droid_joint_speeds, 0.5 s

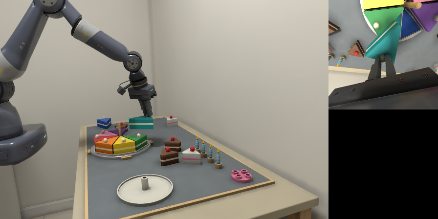R joints -4 44 80 16 44 -50, 600 78 158, 21 20 -96, -69 72 0, 14. Torso joints 548. Base. Camera 540 -864 348, 13 97 -19, 99 -15 -5

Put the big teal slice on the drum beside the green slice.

[-0.12, 0.16, 0.08, 0.10, -0.23, -0.20, 0.91, 0.000, 0.000, 0.000, 0.000]
